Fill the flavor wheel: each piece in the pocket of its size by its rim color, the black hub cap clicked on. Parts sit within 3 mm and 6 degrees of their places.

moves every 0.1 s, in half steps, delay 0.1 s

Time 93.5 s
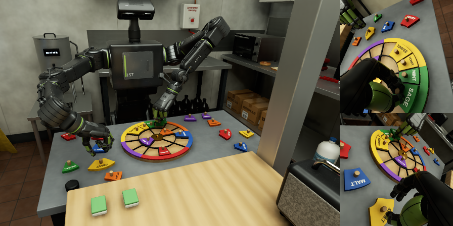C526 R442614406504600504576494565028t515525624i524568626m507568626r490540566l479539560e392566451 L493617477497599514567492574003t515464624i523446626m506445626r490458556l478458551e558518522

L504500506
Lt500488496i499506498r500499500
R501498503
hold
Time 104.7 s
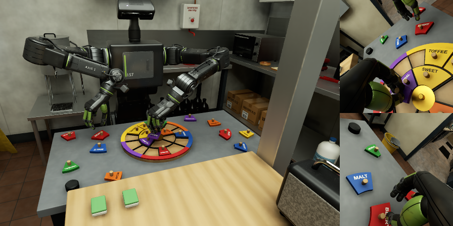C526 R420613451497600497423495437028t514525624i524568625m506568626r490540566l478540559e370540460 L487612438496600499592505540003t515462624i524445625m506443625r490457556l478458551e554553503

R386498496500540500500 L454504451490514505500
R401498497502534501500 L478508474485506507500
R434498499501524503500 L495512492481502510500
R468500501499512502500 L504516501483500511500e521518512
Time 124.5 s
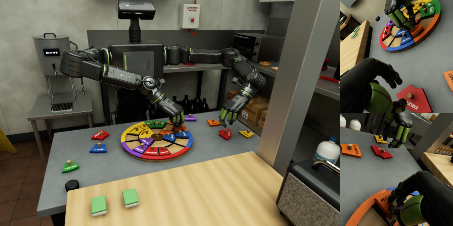C526 R513617466519598507589486457004t515536624i524555626m506554625r490542556l478542551e413549451 L571615466495600497586506552027t515474624i524433625m506432625r490460566l478461559e585557550

R497508501497502497500 L495538509t500496500m500505500
R497506501 L496534505t500496500i500504500m500505500
R494504500 L497526503i500504500m500505500
R489502496 L497514501t500497500i500504500m500505499
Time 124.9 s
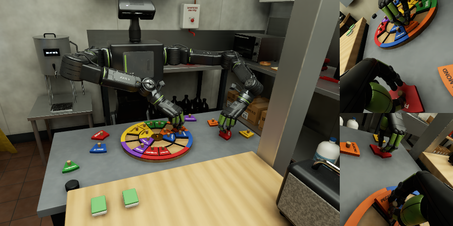C526 R513619466520598505589484457004t515536624i524555626m506554625r490542556l478542551e412551450 L571623467495600497585506552015t515469624i524438625m506439626r490460566l478461559e585560550

R487500495 Lt500497500i500504500m500506499
R489498496497500501500 L497498501t500496500i500504500m500505500
R497502501491500512500 Lt500496500i500504500m500504500
R503506503485500522500 Lt500498500i500504500
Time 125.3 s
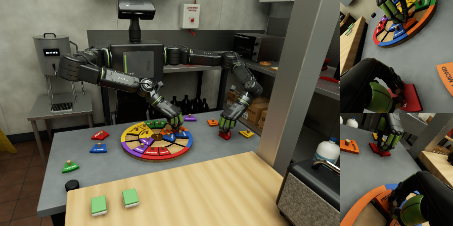C526 R511619465519598504589484457004t515536624i525556626m506554625r490542556l478542551e411551450 L571624467495600497585506552008t515467624i524442625m506445625r490460566l478461559e585560550

R505508504486500520500t501508498i498492497 Lt500501500i500504500m500499500
R503506503491500514500t501509497m500496498 Lt500498500i500501500m500501500
R499502504495500507500r500501500 Lt500493498i499501499m500503499r500499499l501500499
Rt501510497i497491497 Lt501490497i499502498m500505498r500500497l501500497
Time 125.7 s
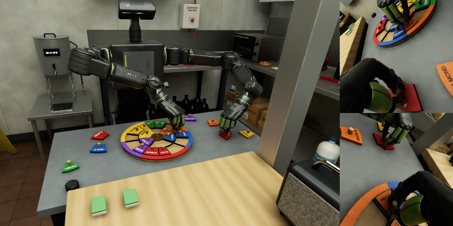C526 R513621465506600496590492458003t515537624i525555626m506554625r490542556l478542551e420546452 L571624467495600497585506552007t515466625i524444626m506445625r490460566l478461559e585560550

Lt501493498i499502499m500503499
Lt501493498i499504499m500504498r500500497
Rt501507498i498493498m500497499 Lr500500497l500500498
Rt500502499i500498499m500499499 Lt500493498l501500498
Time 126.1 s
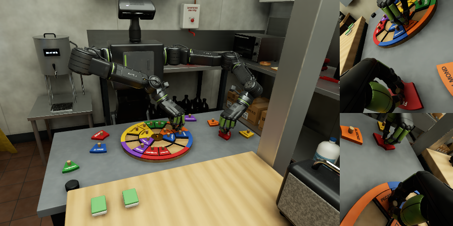C526 R513621465506600495590493458003t515537624i524556626m506554625r490543556l478542551e421546452 L571624467495600497586506552005t516464624i523443625m507446625r490460562l479461556e585560550

R497498501t500499500i500501500m500501500 L497494501r500500497l501499498
Rt500497500i500503500m500503500 L497482501r500500497l501499498
R497496501t500495500i500505500m500505500 L496468500500502500500t500492498l500500498
R497488501t500487500i500514499m500514500r500498503l501498504e503488503 L486460497500506500500m499504498r500499498l500500498
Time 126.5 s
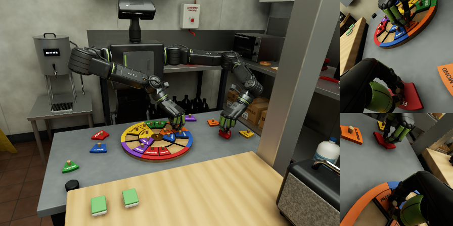C526 R512621465506600495590493458009t515534624i524559626m507557625r490543556l478542551e420546452 L570621467495600497586506551005t516464624i523444625m507446625r490460559l479460553e585559550

R497480501i499512499m500512500r500499503l500499503e502480505 L471458491501510498500i499505498r500499498
R497468503t500494500i499507499m500508500r500498506l501498506 L447458482501518498500t500492497l500499499e490478469
R496462500500500500500i499500500r500499503l500499503 L424462474500526500500r499499499l500499499e486482448
R483470494500504500500i500498500r500500502l500500503 L411476469500532500500t500491497e479488437
